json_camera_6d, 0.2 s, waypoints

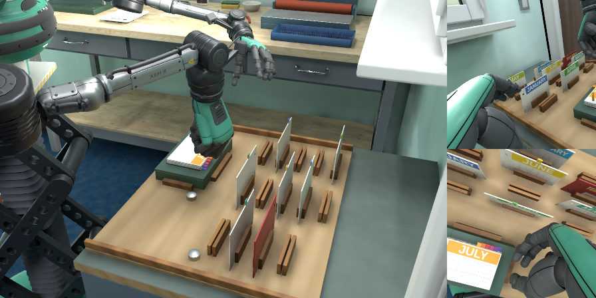R -49 -18 888, -48 37 80, 62 78 1, 15, tips 15 32 124, 24 62 125, 6 62 125, -10 41 66, -21 39 60. L 66 -193 1177, -10 99 -12, -58 4 81, 96, tips 15 12 123, 21 -106 124, 4 -106 125, -13 -107 122, -28 -104 102. Base. Camera 580, 0 -86 -52
{"right": {"position": [-0.049, -0.018, 0.888], "rotation": [0.622, -0.497, 0.606, 0.620, 0.784, 0.007], "gripper": 0.015, "thumb": [0.015, 0.032, 0.124], "index": [0.024, 0.062, 0.125], "middle": [0.006, 0.062, 0.125], "ring": [-0.010, 0.041, 0.066], "little": [-0.021, 0.039, 0.060]}, "left": {"position": [0.066, -0.193, 1.177], "rotation": [-0.806, -0.157, -0.571, -0.583, 0.041, 0.811], "gripper": 0.096, "thumb": [0.015, 0.012, 0.123], "index": [0.021, -0.106, 0.124], "middle": [0.004, -0.106, 0.125], "ring": [-0.013, -0.107, 0.122], "little": [-0.028, -0.104, 0.102]}, "base": [0.000, 0.000, 0.000]}

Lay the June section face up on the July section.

{"right": {"position": [-0.010, -0.009, 0.869], "rotation": [0.568, -0.582, 0.582, 0.758, 0.646, -0.093], "gripper": 0.015, "thumb": [0.015, 0.032, 0.124], "index": [0.024, 0.062, 0.125], "middle": [0.006, 0.062, 0.125], "ring": [-0.010, 0.041, 0.066], "little": [-0.022, 0.040, 0.059]}, "left": {"position": [0.066, -0.193, 1.177], "rotation": [-0.806, -0.156, -0.572, -0.583, 0.040, 0.811], "gripper": 0.096, "thumb": [0.015, 0.012, 0.123], "index": [0.021, -0.106, 0.124], "middle": [0.004, -0.106, 0.125], "ring": [-0.013, -0.107, 0.122], "little": [-0.028, -0.104, 0.102]}, "base": [0.000, 0.000, 0.000]}
